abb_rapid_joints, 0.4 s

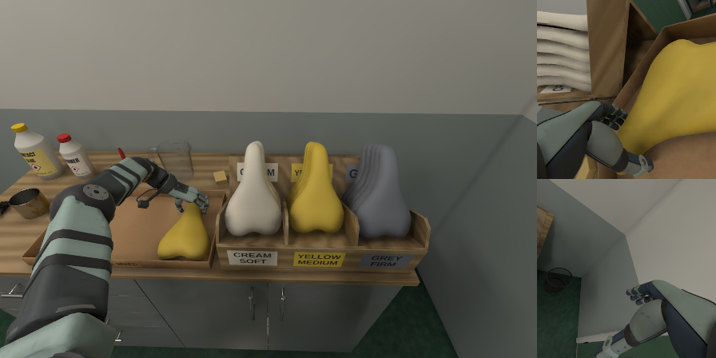R joints 167 -11 -57 96 -43 -39 16, 446 -410 1341, 1 -1 -100, 91 -42 1, 81, tips 13 -10 103, 18 89 104, 3 90 105, -11 90 102. L joints 94 53 41 41 19 -65 -131, 537 482 929, 10 2 -100, -38 93 -2, 66, tips 12 -1 104, 18 -79 105, 3 -79 105, -10 -79 102. Torso joints 805. Base. Head 23 41. Camera 132 35 1546, 69 29 -66, 39 -92 0
T_ROB_R: MoveAbsJ [167.1,-10.9,-56.9,95.6,-43.1,-39.3,15.6], vmax, fine, tool0;
T_ROB_R: g_MoveTo 80.6;
T_ROB_R: Set_thumb [12.5,-10.3,103.3];
T_ROB_R: Set_index [17.7,89.0,104.3];
T_ROB_R: Set_middle [3.3,89.6,105.3];
T_ROB_R: Set_ring [-10.5,89.9,102.2];
T_ROB_L: MoveAbsJ [94.2,52.9,41.2,40.6,18.5,-65.0,-131.0], vmax, fine, tool0;
T_ROB_L: g_MoveTo 65.6;
T_ROB_L: Set_thumb [12.4,-0.6,104.2];
T_ROB_L: Set_index [18.0,-78.5,105.4];
T_ROB_L: Set_middle [3.1,-79.0,105.0];
T_ROB_L: Set_ring [-10.3,-78.8,101.9];
Set_torso [805.1];
Set_base [0.0,0.0,0.0];
Set_head [22.9,41.0];

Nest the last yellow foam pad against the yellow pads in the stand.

T_ROB_L: MoveAbsJ [93.6,53.1,41.6,40.8,18.0,-64.4,-131.1], vmax, fine, tool0;
T_ROB_L: g_MoveTo 64.4;
T_ROB_L: Set_thumb [12.2,-1.0,104.0];
T_ROB_L: Set_index [18.0,-77.5,105.4];
T_ROB_L: Set_middle [3.0,-78.8,105.0];
T_ROB_L: Set_ring [-10.3,-77.8,101.9];
Set_base [0.0,0.2,0.0];
